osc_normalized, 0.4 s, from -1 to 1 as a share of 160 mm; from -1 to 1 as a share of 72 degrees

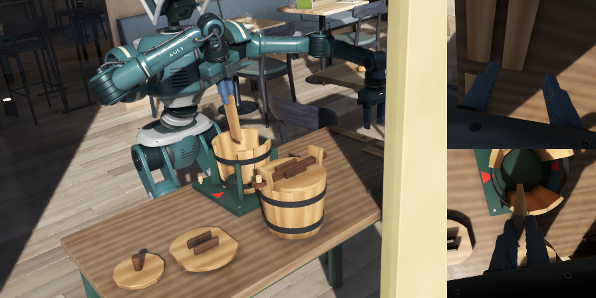R 423 -81 329, -8 19 -98, -9 98 19, 11. L 518 427 116, 0 -2 -100, -3 -100 2, 52. Base. Camera 1505 -810 756, -77 49 -41, 58 81 -11

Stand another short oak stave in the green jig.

[0.031, -0.129, 0.001, -0.051, -0.061, 0.272, 1.00, 0.028, 0.040, -0.183, 0.012, 0.004, 0.021, 0.06, 0.000, 0.000, 0.000]
